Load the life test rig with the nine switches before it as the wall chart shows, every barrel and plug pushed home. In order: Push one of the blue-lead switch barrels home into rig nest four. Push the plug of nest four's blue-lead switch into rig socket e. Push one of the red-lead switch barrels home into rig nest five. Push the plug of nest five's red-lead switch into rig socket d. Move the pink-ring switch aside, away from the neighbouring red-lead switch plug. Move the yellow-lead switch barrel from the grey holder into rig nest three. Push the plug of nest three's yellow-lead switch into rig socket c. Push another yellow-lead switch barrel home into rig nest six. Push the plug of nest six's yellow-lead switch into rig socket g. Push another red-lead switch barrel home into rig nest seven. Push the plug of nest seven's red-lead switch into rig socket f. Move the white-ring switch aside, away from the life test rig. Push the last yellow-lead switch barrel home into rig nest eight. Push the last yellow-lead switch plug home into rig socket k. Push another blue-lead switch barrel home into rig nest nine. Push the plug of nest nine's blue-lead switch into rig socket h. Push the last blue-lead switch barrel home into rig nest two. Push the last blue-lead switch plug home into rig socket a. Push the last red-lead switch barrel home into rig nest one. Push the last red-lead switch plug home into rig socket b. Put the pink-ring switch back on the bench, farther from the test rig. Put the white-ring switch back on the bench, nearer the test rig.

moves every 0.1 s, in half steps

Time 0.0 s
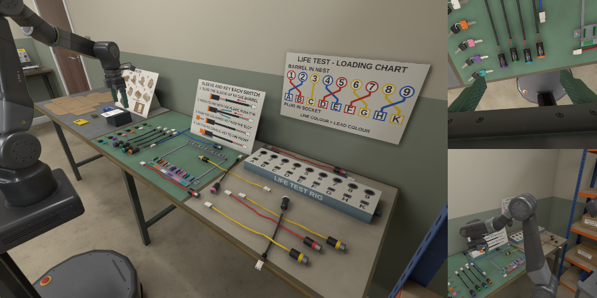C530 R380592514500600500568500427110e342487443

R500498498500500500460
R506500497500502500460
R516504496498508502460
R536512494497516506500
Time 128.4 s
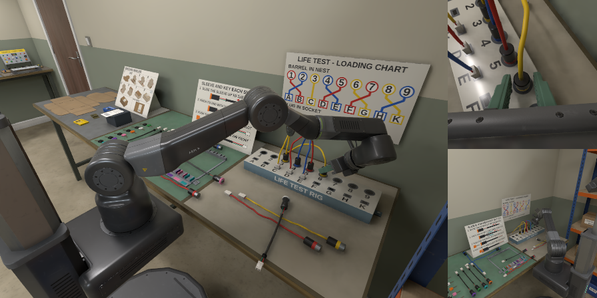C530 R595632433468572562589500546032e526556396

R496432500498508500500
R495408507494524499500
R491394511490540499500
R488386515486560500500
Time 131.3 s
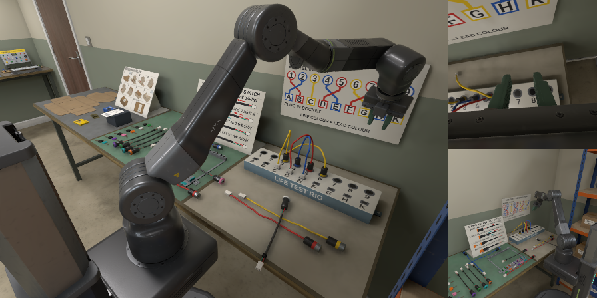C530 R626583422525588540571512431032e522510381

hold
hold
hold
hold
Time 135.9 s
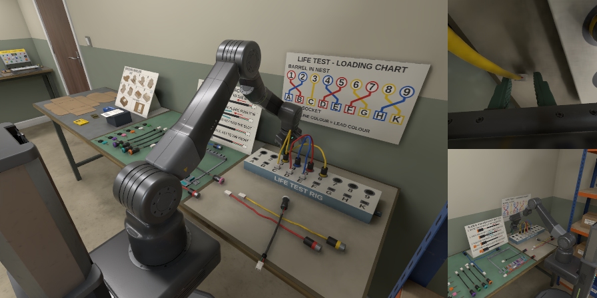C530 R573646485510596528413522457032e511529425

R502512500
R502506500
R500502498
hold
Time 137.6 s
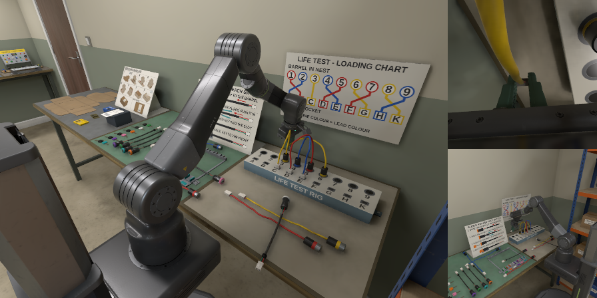C530 R573634483506596527420521445016e510525421

R502384460494444497500
R502380447492432497500
R504382439489422495500
R508390429489418493500
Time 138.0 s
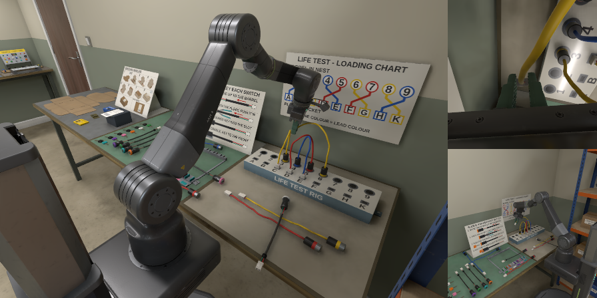C530 R574609471497597522459519411016e508513411

R512396420489416489500
R518412406490420485500
R525432393492426479500
R530464382493434475500
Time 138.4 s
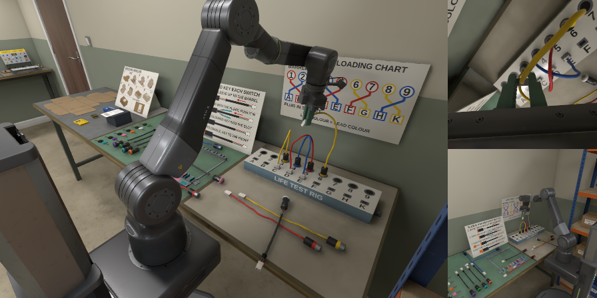C530 R579593451500599515517515403016e504504399

R535494380497442470500
R538526383500452466500
R534550390506458463500
R532572402510460465500
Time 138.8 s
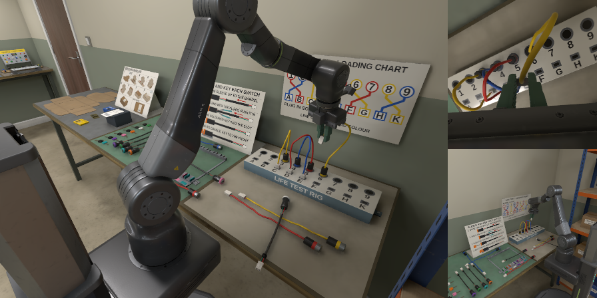C530 R587600427518596521553508415016e502497386

R529584414514462466500
R527592431515466470500
R524594445515472474500
R520590466512478481500
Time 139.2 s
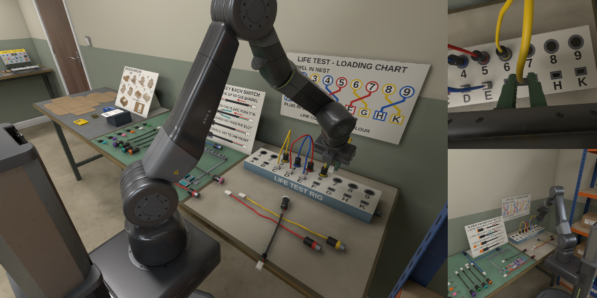C530 R593620413530588537572504431016e510500380

R516578480509486487500
R509556493505492493500
R504534502
R500514502
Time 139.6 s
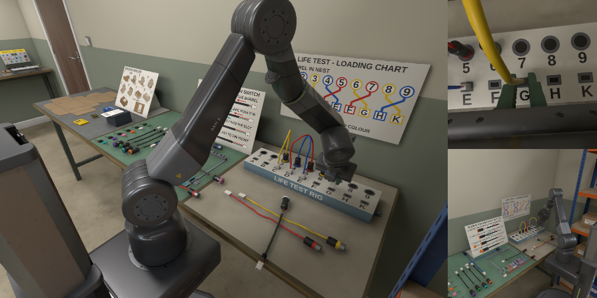C530 R596631412532585541576503435016e520506380

hold
hold
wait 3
R496498502
hold
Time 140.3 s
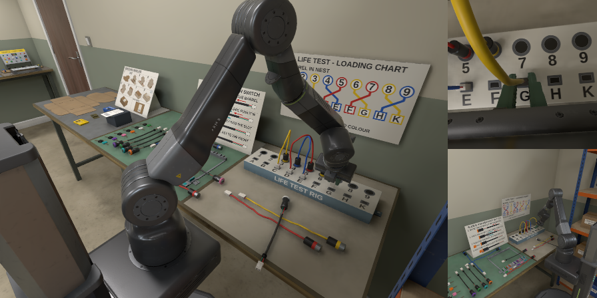C530 R596631412532585541576503435016e520507380

hold
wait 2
R498504500500498498500
R498508500
R498508498
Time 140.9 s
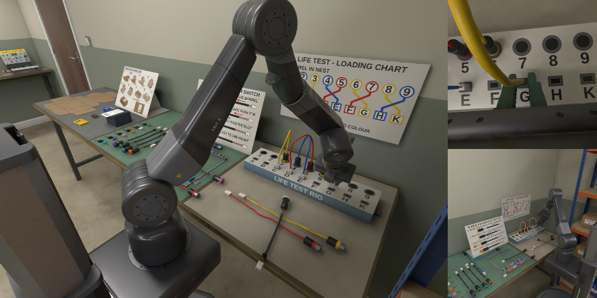C530 R596632412532585542576503435016e521507380

R498508498
R496508498
R496508500
R498508500
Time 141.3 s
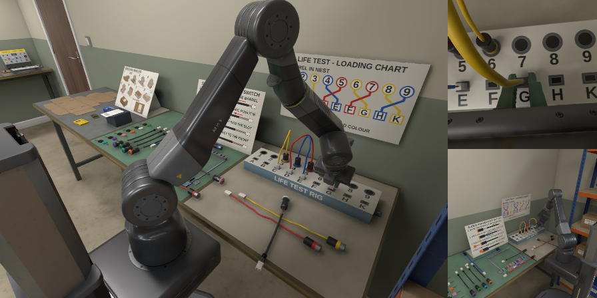C530 R595634412532585542576503435016e522508380

R498508500
R498508500
R498510500
R498514500
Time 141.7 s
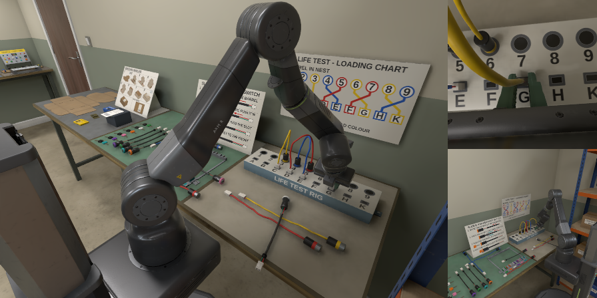C530 R596636412533585542576503435016e523509381

R498514500
R498516500
R498516500
hold
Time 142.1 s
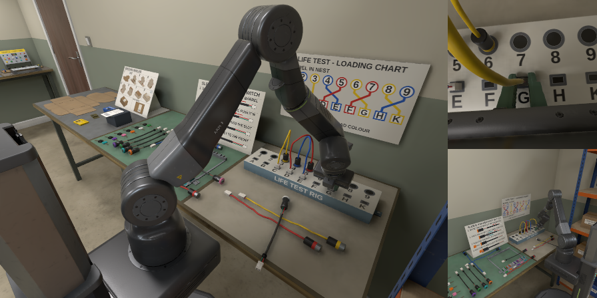C530 R596638412533585542576503435016e524510381

R496508500
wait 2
R496502500
R496498500498500502511
hold
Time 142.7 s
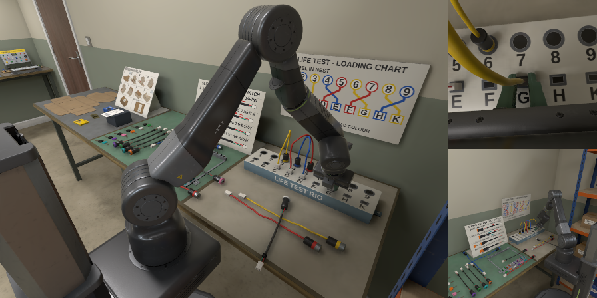C530 R596638412532585541576502435016e524510381

hold
hold
R498496498
hold
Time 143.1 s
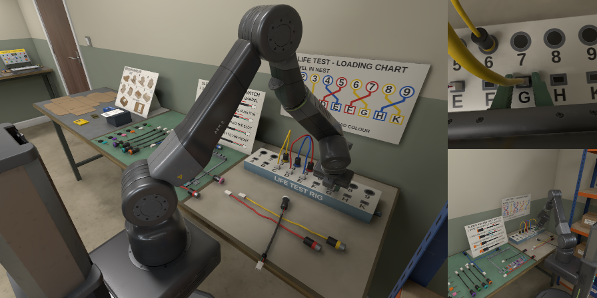C530 R595637412532585541576503435027e523510381

hold
hold
R494488497500500500508
R487476489
